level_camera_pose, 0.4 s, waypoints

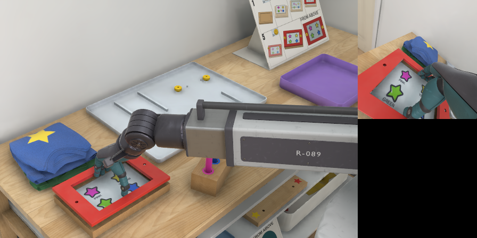R -143 789 867, 2 100 -6, -69 6 72, 88, tips 14 1 124, 22 104 119, 4 105 123, -12 106 120, -28 101 98. Base. Camera 842, 2 56 83, 100 -3 0
R464697467502600494431506572088t500500500i500500500m500500500r500500500l500500500 B500500500

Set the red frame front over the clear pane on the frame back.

R464699467502600494431506572093t503476493m498518494r500509495
